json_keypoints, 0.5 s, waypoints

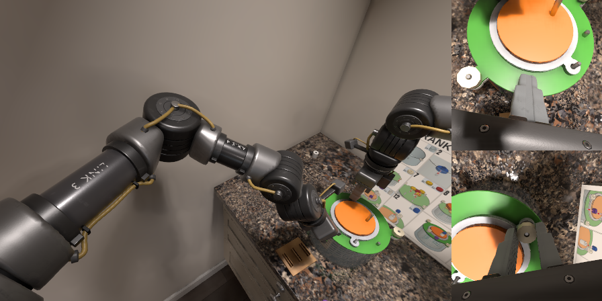R 554 -328 140, 0 0 -100, 75 -66 0, 24. L 451 -231 124, 25 -60 -76, -93 -38 0, 0. Base. Camera 132 11 674, 72 9 -69, 13 -99 0
{"right": {"points": [554.2, -327.7, 260.3, 537.7, -313.7, 140.2, 571.0, -342.7, 140.4]}, "left": {"points": [421.0, -159.0, 216.2, 441.3, -234.3, 124.5, 459.8, -226.8, 124.5]}, "base": [0.0, 0.0, 0.000]}

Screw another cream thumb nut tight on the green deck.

{"right": {"points": [554.6, -327.5, 259.8, 557.6, -318.3, 139.7, 551.3, -337.4, 139.8]}, "left": {"points": [420.6, -159.5, 214.6, 441.3, -234.4, 122.6, 460.1, -226.5, 122.6]}, "base": [-0.1, 0.0, 0.000]}
